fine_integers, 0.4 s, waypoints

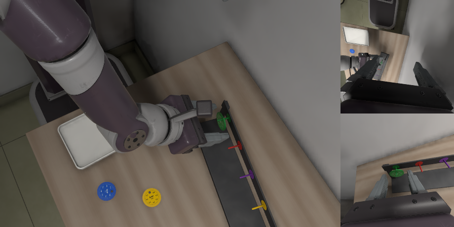R 442 170 90, 13 78 -61, 99 -17 0, 54. L 316 269 312, 0 0 -100, 0 100 0, 94. Camera 585 -56 720, -29 24 -93, 49 87 7
44208,17013,8979,-18356,-15480,-9020,5400,31573,26898,31235,-13,-31396,17,9400

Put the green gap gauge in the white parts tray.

44191,17229,8890,-18375,-15464,-9039,5400,31547,26894,31238,-12,-31404,7,9400
